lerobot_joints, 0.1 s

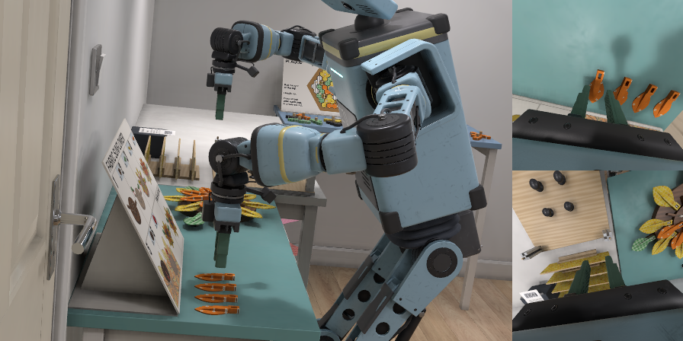R joints 122 73 -98 121 -86 91 -132, 404 -355 202, 0 0 -100, 1 100 0, 28. L joints 79 75 -76 110 76 -76 39, 410 415 44, 1 0 -100, -5 100 0, 29. Torso joints 449. Base. Camera 513 1969 587, -10 -97 -22, -99 7 11
{"right_j1.pos": 122.3, "right_j2.pos": 72.9, "right_j3.pos": -97.8, "right_j4.pos": 120.6, "right_j5.pos": -85.9, "right_j6.pos": 90.7, "right_j7.pos": -132.2, "right_grip.pos": 26, "left_j1.pos": 78.6, "left_j2.pos": 75.0, "left_j3.pos": -75.6, "left_j4.pos": 110.4, "left_j5.pos": 75.6, "left_j6.pos": -76.0, "left_j7.pos": 38.7, "left_grip.pos": 26, "t1.pos": 449.1, "forward.pos": 0.0, "left.pos": 0.0, "turn_left.pos": 0.0}

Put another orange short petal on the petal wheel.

{"right_j1.pos": 122.3, "right_j2.pos": 72.8, "right_j3.pos": -97.8, "right_j4.pos": 120.6, "right_j5.pos": -85.9, "right_j6.pos": 90.7, "right_j7.pos": -132.1, "right_grip.pos": 26, "left_j1.pos": 78.2, "left_j2.pos": 74.7, "left_j3.pos": -75.8, "left_j4.pos": 110.1, "left_j5.pos": 75.2, "left_j6.pos": -75.5, "left_j7.pos": 38.8, "left_grip.pos": 26, "t1.pos": 449.1, "forward.pos": 0.0, "left.pos": 0.1, "turn_left.pos": 0.0}
